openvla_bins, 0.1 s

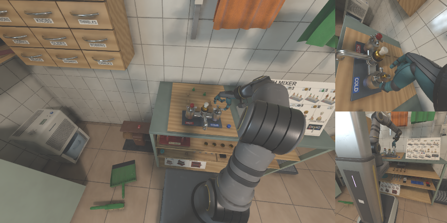R 285 -33 663, 0 64 77, -66 -58 48, 33, tips 13 8 104, 13 70 106, 5 36 63. Base. Camera 1405, 0 -63 -77

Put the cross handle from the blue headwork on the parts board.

128 130 131 128 128 128 87 128 133 128 128 125 128 128 128 128 128 128 128
